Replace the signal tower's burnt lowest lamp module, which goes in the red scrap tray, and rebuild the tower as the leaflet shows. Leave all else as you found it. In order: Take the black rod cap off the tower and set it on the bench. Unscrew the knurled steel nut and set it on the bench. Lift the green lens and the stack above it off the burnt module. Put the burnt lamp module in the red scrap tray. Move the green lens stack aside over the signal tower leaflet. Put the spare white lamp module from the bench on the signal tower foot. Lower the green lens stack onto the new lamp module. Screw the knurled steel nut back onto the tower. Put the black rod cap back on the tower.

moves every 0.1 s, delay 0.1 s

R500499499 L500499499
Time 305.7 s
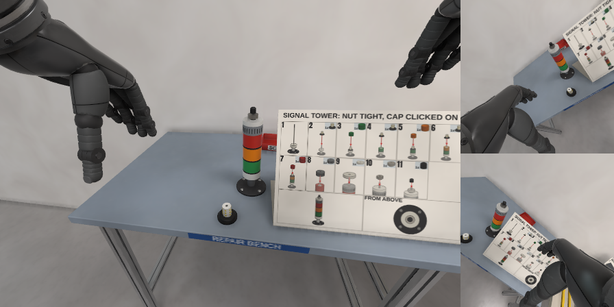C529 R565512309500600500510500599096t515488623i521606624m504606625r487607622l472604602e609520255 L466527305500600500490500401096t515512623i521394624m504394625r487393622l472396602e400525277 E506511

R500494497 L500495498
R499485495501500500500e498489497 L500486496501500500500e501489497
R499475494e498479493 L499475494e501480493
R499468494e496472492 L499468494e502475493
R500471497e495473493 L499471497e504479496
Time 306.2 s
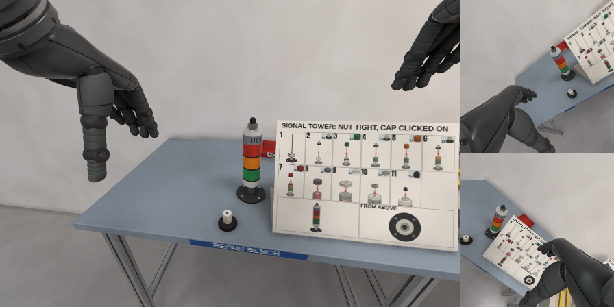C527 R565512311500600501510499599096t515488623i521606624m504606625r487607622l472604602e609522258 L467527308500600501490501401096t515512623i521394624m504394625r487393622l472396602e401527280 E506511

R500476502e495476495 L500476502500500500500e505482498
R500481505e497478495 L500480504e503484498
R500487504e500481494 L501487503499500500500e500485496
R500495502500500500500 L501495502
R501501501 L500500501
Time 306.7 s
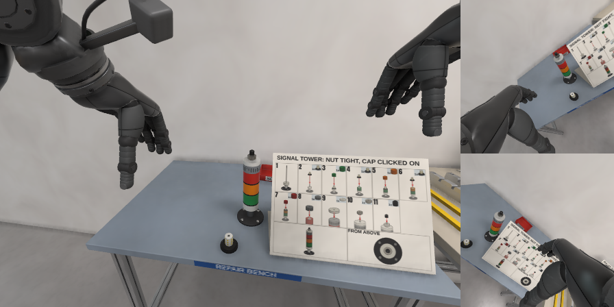C522 R566518323500600500510500599096t515488623i521606624m504606625r487607622l472604602e608525265 L468533319500600500489500401096t515512623i521394624m504394625r487393622l472396602e403533289 E506511

hold
R500497500500500500500
hold
hold
B500502498
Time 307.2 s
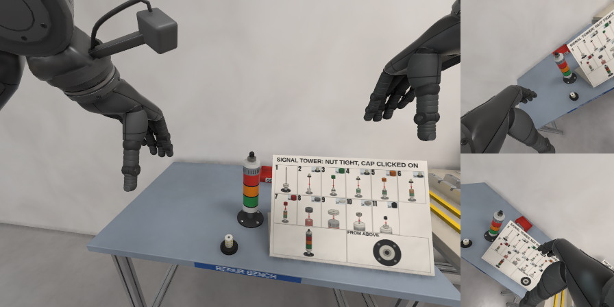C522 R567519323500600500510500599096t515488623i521606624m504606625r487607622l472604602e609525265 L468534320500600500490500401096t515512623i521394624m504394625r487393622l472396602e403533289 E506511

B502508492
B505518482
B509528472
B512536463
B514544454
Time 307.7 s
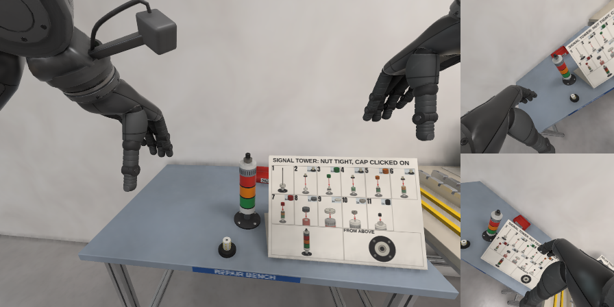C522 R566519324500600500510500599096t515488623i521606624m504606625r487607622l472604602e608525266 L467534320500600500490500401096t515512623i521394624m504394625r487393622l472396602e403533287 E506511

B517551447
B519558440
B521562436
B523567431
B524568429
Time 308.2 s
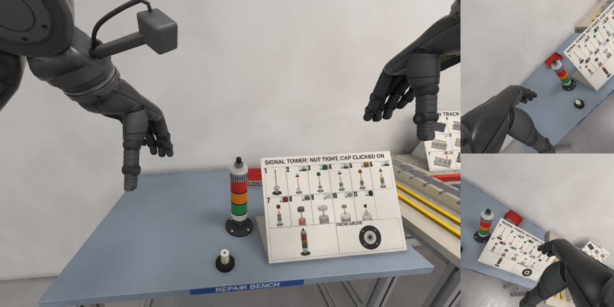C522 R567519324500600500510500599096t515488623i521606624m504606625r487607622l472604602e610525267 L468534320500600500490500401096t515512623i521394624m504394625r487393622l472396602e404533286 E506511

B524569428
B524569429
B523567431
B522564434
B520558439
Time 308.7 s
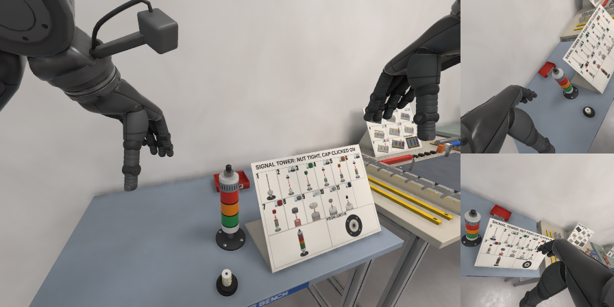C522 R567519324500600500510500599096t515488623i521606624m504606625r487607622l472604602e611525267 L468534320500600500490500401096t515512623i521394624m504394625r487393622l472396602e405533285 E506511

B518553445
B515547452
B512539460
B509530469
B506521478
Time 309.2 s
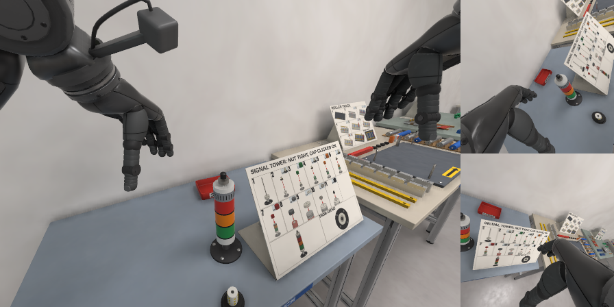C522 R567519323500600500510500599096t515488623i521606624m504606625r487607622l472604602e610525265 L468534320500600500490500401096t515512623i521394624m504394625r487393622l472396602e405533287 E506511

B503512488
hold
hold
hold
hold
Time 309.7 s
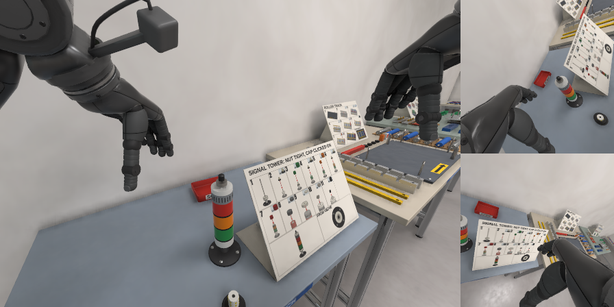C522 R567519323500600500510500599096t515488623i521606624m504606625r487607622l472604602e609525265 L468534320500600500490500401096t515512623i521394624m504394625r487393622l472396602e403533289 E506511

hold
E501502
E506518
E516545
E525570
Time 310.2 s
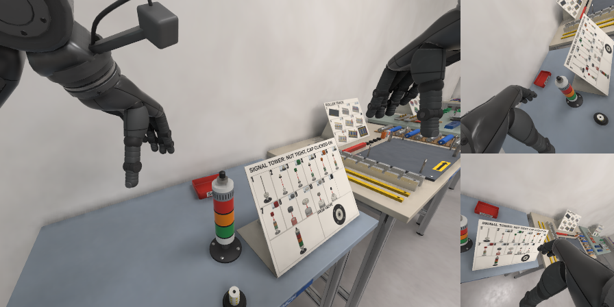C524 R568518323500600500511500599096t515488623i521606624m504606625r487607622l472604602e609524264 L469533320500600500489500401096t515512623i521394624m504394625r487393622l472396602e404532290 E507513

E527577
E521560
hold
hold
hold
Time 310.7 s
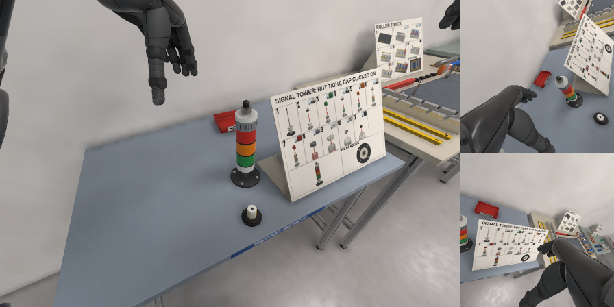C541 R578512317500600500522500598096t515488623i521606624m504606625r487607622l472604602e612518254 L479527325500600500478500402096t515512623i521394624m504394625r487393622l472396602e411526302 E513531

hold
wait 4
Ri501500500r500487501l500497502
Ri502500500m501500500r500460494l502476507
Rm502500500r502439468l506444494
Ri502500500m502500500r503448451l507439465
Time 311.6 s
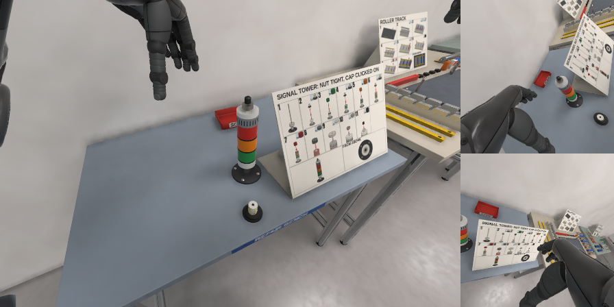C542 R578511317500600500522500598096t515488623i522605624m504606625r487579620l473590608e613518254 L480527325500600500478500402096t515512623i521394624m504394625r487393622l472396602e411526302 E513531

Rr502475452l505461454
Rr501495473l502490464
Rl500500488
Rl501500497
Rl500500498
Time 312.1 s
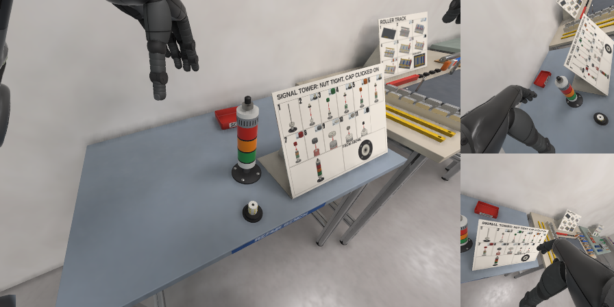C542 R578511317500600500522500598096t515488623i524605624m506606625r490540567l479538563e613518254 L480527325500600500478500402096t515512623i521394624m504394625r487393622l472396602e411526302 E513531

Rl500501497 Li501500500r500513502l500503502
Li502500500m501500500r501546492l502524507
Lm502500500r502561468l506556494
Li502500500r502551450l507561465
Lr501521456l504539454
Lr501505475l502510464
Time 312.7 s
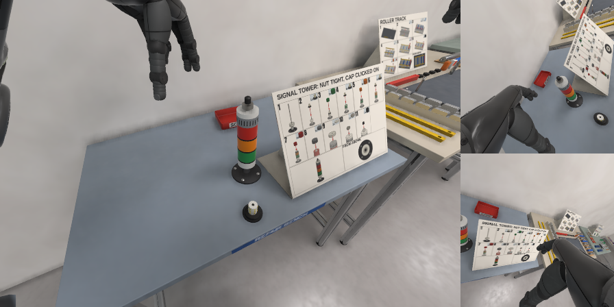C542 R578511317500600500522500598096t515488623i524605624m506606625r490540566l478539560e613518254 L480527325500600500478500402096t515512623i523395624m506394625r490459583l478459585e411526302 E513531

Ll500500488
Rt500501500i500497501m500499500 Lt500499500i500503501m500501500r501500496l501499494
R495500501t500506501i500490501m500493500 L497499500500501500500t500494501i500510501m500507500
R488502505500499500500t500512501i500486501m500488500e496494500 L493500503500502500500t500489501i500514501m500512500e491501496
R475506512500497500500t500514501i500488500m500488500e492488500 L485502509500505500500t500485501i500512500m500512500e480502490
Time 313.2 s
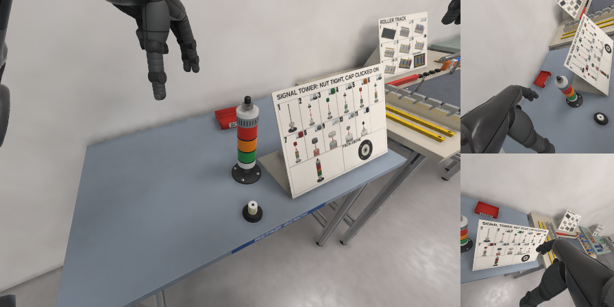C542 R577512317500600500522500598094t515491624i524598626m506602625r490540566l478539560e612518254 L479527326500600500477500403094t515509624i524402626m506398625r490460567l479461560e411526302 E513531

R463509518500495500500t500512500i500490500m500488500e486482501 L476504515500508500500t500487500i500510500m500512500e471503484
R454511522500494500500t500511500i500489500m500488500e480485510 L469505520500511500500t500488500i500511500m500512500e466505480
R451513525500494500500t500513500i500489500m500488500e475491519 L464506524500513500500t500487500i500511500m500512500e467509480
R450513526501494500500t500513500i500489500m500488500 L463506525500514500500t500487500i500511500m500512500e473514485
R450515526501494500500t500511500i500488500m500488500 L463507525500514500500i500505500m500510500e479518490
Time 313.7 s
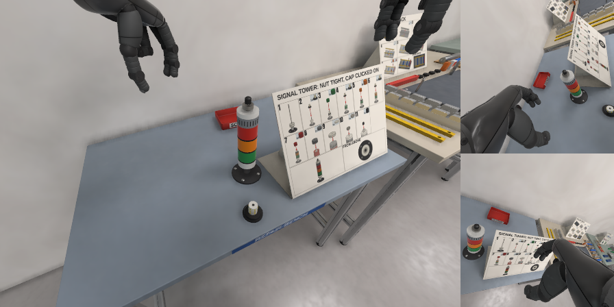C542 R558517328500600499514501599055t515511624i524580626m506583625r490540566l478539560e605511258 L466529335500600499461499408054t515488624i524420626m506417625r490460566l479461559e399527295 E513531

R451513525501494500500t500510500i500494500m500488500 L465506524501513499500t500497500i500504500m500505500e483517492
R451513524500494501500t500507500i500494500m500495500 L464505524501513500500t500498500m500503500
R451513525500494501500t500502500m500496500 L464505524501513500500t500496499i500505499m500503499r500500499
R452513525501494500500i500498500m500499500 L464506524500514500500t500501500i500501500m500501500
R452513526501494500500t501508498i499494498m500494498r500500498l501500499 L465506524500514500500t500500501
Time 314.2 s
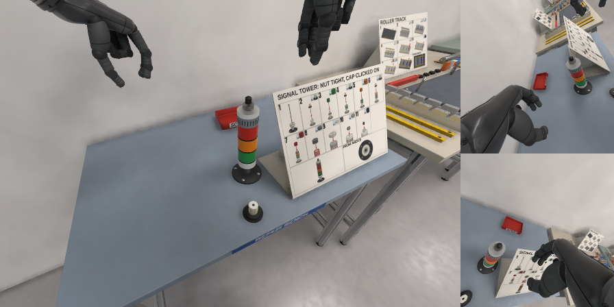C542 R533524341500600499503501600032t515523624i524570626m506571625r490540566l478539560e589511270 L448533347500600500441500419038t515480624i524427625m506426625r490460566l479461559e391535290 E513531

R452514525501495500500t500502500i500500499m500499500r500500499l501500500 L465506524500513500500t500501500
R455518523501495501500t500507499i500497499m500497499r500500499l500500499 L467505523501512501500
R460523520501495500500t499498501i500503501m500502501r500500501l500500501 L470505521501512501500
R474525513i500502501 L477503515501510501500
R488521506501498500500 L485502510500506500500
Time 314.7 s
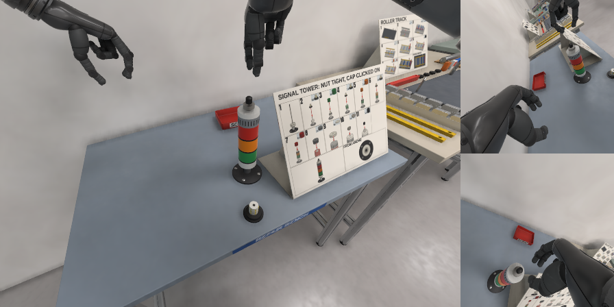C542 R511534352501600499494501600026t515527624i523568625m506568625r490540566l479539560e570515279 L432536359500600500425500434040t515481624i524426626m506426625r490460566l479461559e391538291 E513531

R499513500t500498500 L493500504500503500500
R501505498l500500499
hold
hold
hold
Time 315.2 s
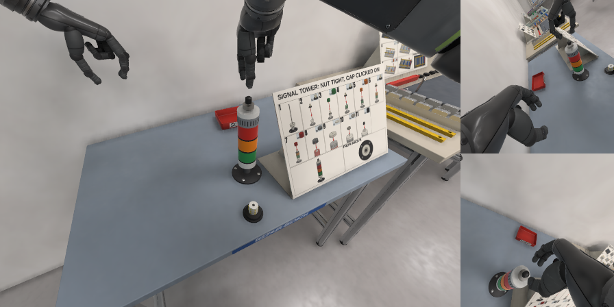C542 R509539353500600500493500600030t515524624i524569625m506569625r490540566l478539559e569518281 L429537361500600500423500437040t515481624i524426626m506426625r490460566l479461559e392538292 E513531

hold
hold
R503498498 L502497498
R503498497 L502497497
L502497498
hold
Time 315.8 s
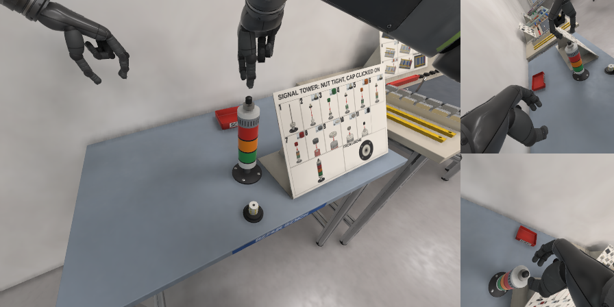C542 R510539353500600500493500600030t515524624i524569625m506569625r490540566l478539559e569518280 L429536361500600500423500437040t515481624i524426626m506426625r490460566l479461559e392538292 E513531

hold
hold
R501506499t500502500i500499500m500499500
R501514499t501507499i500497499m500497499r500500499 L501498498
R502521499t500501500i500499500m500499500r500500499
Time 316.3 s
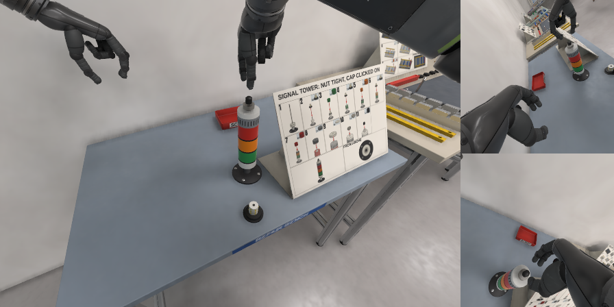C542 R510540353501600500493500600028t515525624i524569625m506569625r490540566l478539559e569518281 L429536361500600500423500437040t515481624i524426626m506426625r490460566l479461559e392538292 E513531

R502521499t500506499i500496499m500497499l501500499
R502519498t500499501i500499501m500500501r500500501l501500500
R500515498t500503500i500499500m500498500r500501500
R500508498t500497501m500501501r500500501l500500501
Rt500502500i500497500m500498500
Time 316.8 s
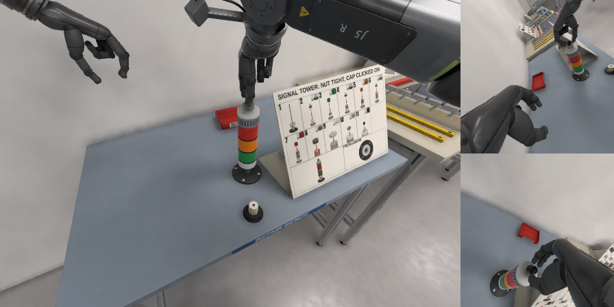C542 R510549353500600500493500600022t515529624i524566625m506566625r490540566l479539559e573522282 L429536361500600500423500437040t515481624i524426626m506426625r490460566l479461559e392538292 E513531

R501499499500501501500t500504500i500496500m500495500
Ri500496500
Rt500504500i500495500m500495500
Rt500504500i500495500m500495500
Rt500504500i500495500m500495500
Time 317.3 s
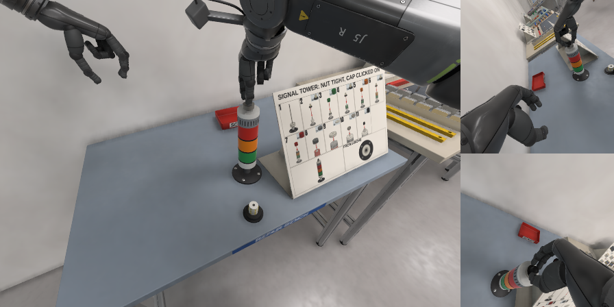C542 R510550353500600500494500600012t515533624i524561625m506561625r490540566l479539560e573523282 L429536361500600500423500437040t515481624i524426626m506426625r490460566l479461559e392538292 E513531

Rt500499500i500495500m500497500
Ri500495500m500500499
Rt500507498i499498499m500496498r500500499l500500499
R501499498t501514496i499497498m500494497r500500497l500500497
Ri499496497l501500497
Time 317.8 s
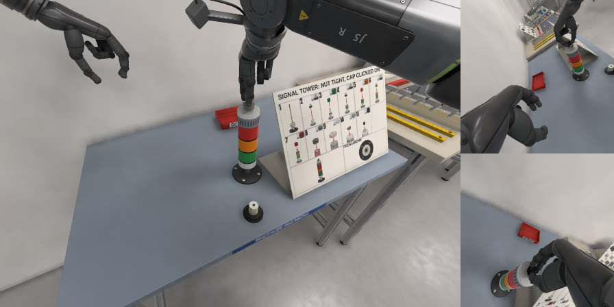C542 R510550353500600500494500600009t515534624i524557626m506559625r490540566l479539559e573523282 L429536361500600500423500437040t515481624i524426626m506426625r490460566l479461559e392538292 E513531

Rt501511497i499495498r500500497
R501497499m500493497r500500497l501501497 L503499498
R501494499 L506499498500502500500e500497501
R501490499r500500497 L513498497500504500500
R501485498500499500500t500512496r500500497l500500498 L522497497500506500500
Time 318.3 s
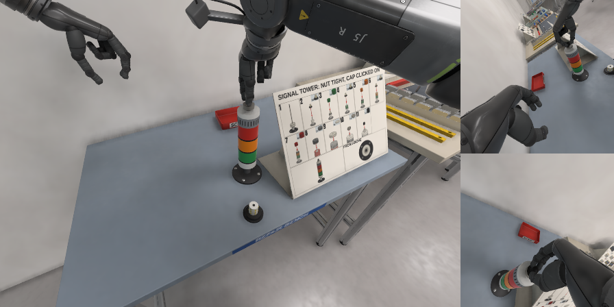C542 R510550353500600500494500600008t516535624i524557625m506558625r490540561l479540555e573523282 L430537361500600499422500438040t515481624i524426626m506426625r490460566l479461559e392538292 E513531

R500481495500500500500t500511497m499494498l500500498 L530498496500508500500
R497477492500503500500r500501497l500500498 L537499496500510500500
R490479482500507500500l500501498 L540499495500512500500
R481487468500513500500 L541498494500512500500
R476503459500517499500 L540498494501512500500
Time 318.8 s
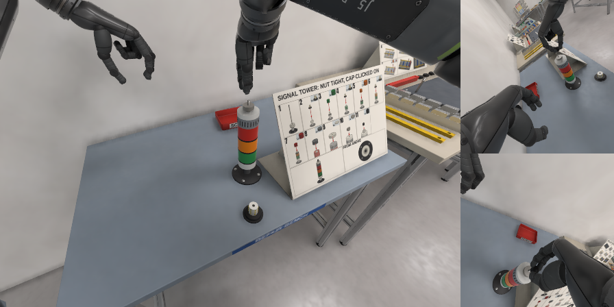C542 R508541349500600500500500600007t515535625i524557625m506558626r490541557l479541552e570518280 L446537359500600499413500451040t515481624i524426626m506426625r490460566l479461559e397537297 E513531

R476519460500518499500m500494497r499501499l500501499 L541497494501512500500e520495513
R483535470500517500500t500512496m500493497 L541498495500512500500e521493512
R491547482500514500500t500514495i499494498m500492496r500501499 L541498496500512500500
R497554491499511500500t501515495r500502499 L542498496500512500500
R498555494499510500500 L541497495500512500500
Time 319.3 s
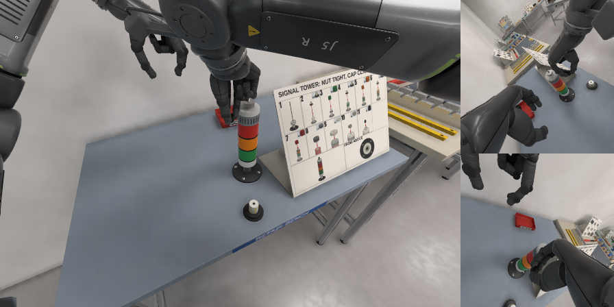C542 R499554334500600501527499596006t515535624i524556625m506558625r490542556l478542551e566516280 L465535357500600500405500470040t515481624i524426626m506426625r490460566l479461559e407533302 E513531

R498556494500510500500m500492496 L540498494500512500500
R498556494500510500500 L540498494500512499500
R498557494500509500500 L541499494500512499500
R498556495500509500500e492534512 L541499495500511500500
R498554495500509500500e491540512 L541499495500511500500
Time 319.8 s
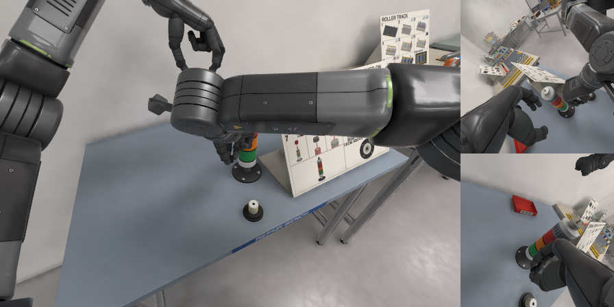C542 R497582332500600500542500591006t516536624i524556625m506558625r490543556l478542551e563527285 L485534355500600499401500490040t515481624i524426626m506426625r490460566l479461559e421532308 E513531

R498552495500509500500e492546511 L541498495501512500500
R499545496500507500500e494543508 L540500495501512500500
R500534497500504500500e496531505 L540501495500512500500
R500523498500502500500e498522502 L535505495500510500500
R501521498e499524502 L526514495500507500500
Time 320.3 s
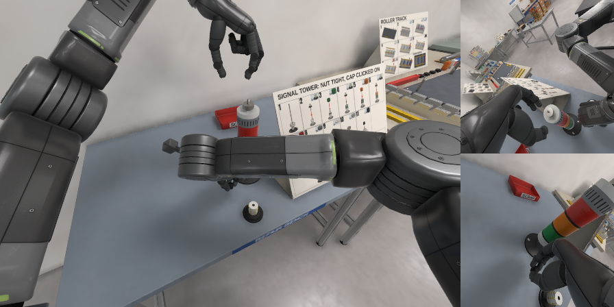C542 R497605331500600500552500585006t516536624i524556625m506558625r490543556l478542551e560546290 L505536354500600499400500510040t515481624i524426626m506426625r490460566l479461559e438529311 E513531

R500518499e500524501 L514517497501504500500
R500517499 L506516498
R500511499 L502508499
hold
L500499498
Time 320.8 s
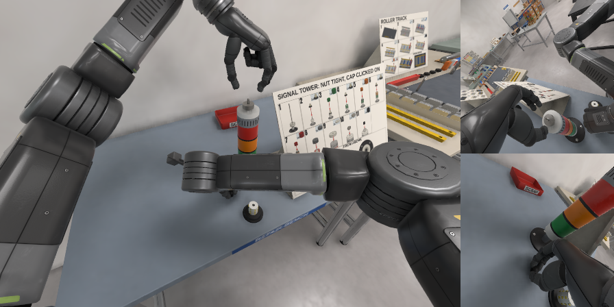C542 R496613331501600499553500585006t516536624i524556625m506558625r490543556l478542551e559555290 L510542353500600500401500515040t515481624i524426626m506426625r490460566l479461559e442533312 E513531

hold
Rt500515495
hold
R501499499
Rt500508498i499497499m500496498 L501503498i500501500m500501500
R501499499501501500500t501500500i500500501m500499500 L501511498t500494499i500504499m500503499
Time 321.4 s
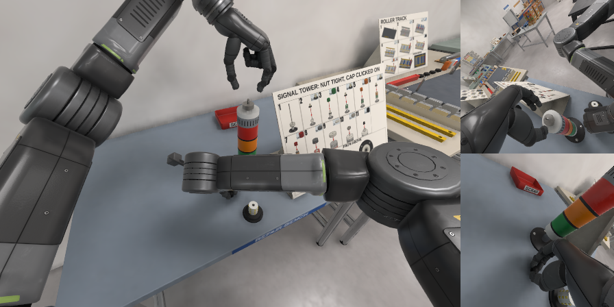C542 R497613331500600499553500585006t515536624i524556625m506558625r490543556l478542551e560555291 L510542353500600500401500515040t515481624i524426626m506426625r490460566l479461559e441533312 E513531

Rt500499500i500501500m500501500 L501518499t500498501i500502500m500502500
R500499499500500500500t500499500i500502500m500501500 L500521499t500496500i500503500m500502500
Rt500498499i500502499m500502499 L501520499t501490499i499506499m500505499r500500498l500500498
Rt500497500i500503500m500503500 L500517498t500501500i500499500m501500500r500500501l500500501
R501494499t500495500i500505500m500504500 L501512498i500498500r500500501l500500501
